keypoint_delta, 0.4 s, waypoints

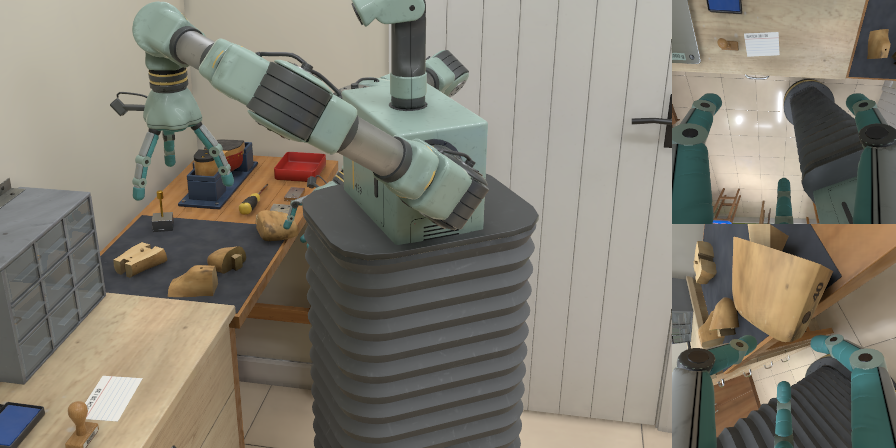R -107 980 2020, -65 68 -33, 71 70 3, 69, tips 0 -43 147, 37 21 147, -37 21 147. L -270 568 1402, 0 100 0, -33 0 94, 142, tips 0 82 147, 71 -41 147, -71 -41 147. Base. Camera 1001, -1 43 90, 100 3 0

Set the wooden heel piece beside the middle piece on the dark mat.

R482499495498498500505504501t500500500i500500500m500500500 L501500500499499500499499500 B500500500
